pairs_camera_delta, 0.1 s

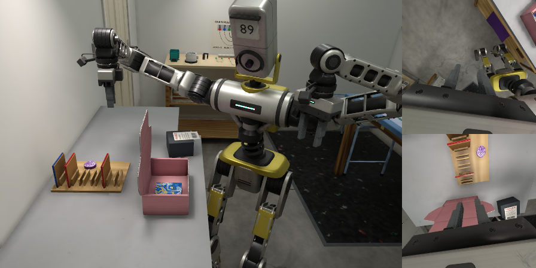R -303 -108 1029, -3 90 44, -10 -44 89, 27. L 287 11 804, -4 89 45, -56 -39 73, 40. Base. Camera 698, 4 -89 -45

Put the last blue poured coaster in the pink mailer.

R: position x=-36 y=+15 z=+4 rotation rx=-0.6 ry=+15.5 rz=+8.1 | L: position x=+0 y=+0 z=+0 rotation rx=+0.1 ry=+0.0 rz=-0.1 | base forward=+0 left=+0 turn_left=+0.0
